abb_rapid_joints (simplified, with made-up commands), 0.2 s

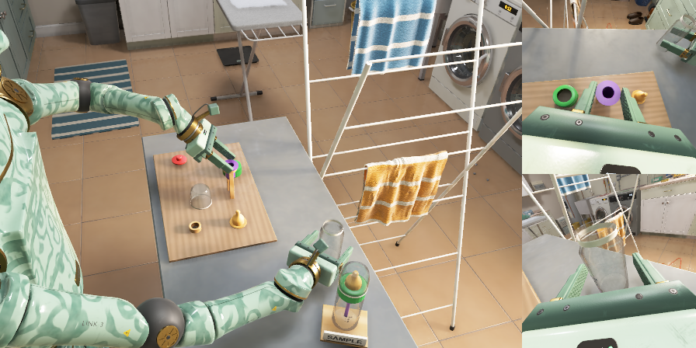R joints 54 0 -32 33 -76 26 -99, 726 -27 47, 74 63 -23, 65 -76 0, 81. L joints 43 57 -45 117 62 -69 -129, 538 251 123, 66 -24 -71, -34 -94 0, 43. Torso joints 357. Base. Camera 348 -694 899, 22 73 -65, 96 -27 1
T_ROB_R: MoveAbsJ [53.7,0.1,-31.9,32.9,-75.9,26.3,-99.3], v10, fine, tool0;
T_ROB_R: g_MoveTo 81.5;
T_ROB_L: MoveAbsJ [43.0,57.5,-45.5,117.1,62.5,-69.0,-128.9], v10, fine, tool0;
T_ROB_L: g_MoveTo 42.8;
Set_torso [357.4];
Set_base [0.0,0.0,0.0];

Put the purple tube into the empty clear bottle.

T_ROB_R: MoveAbsJ [53.7,-0.2,-31.2,32.4,-75.5,26.6,-100.7], v20, fine, tool0;
T_ROB_R: g_MoveTo 41.6;
T_ROB_L: MoveAbsJ [42.9,57.5,-45.5,117.2,62.4,-68.9,-128.9], v10, fine, tool0;
T_ROB_L: g_MoveTo 39.8;
Set_base [0.1,0.0,0.0];
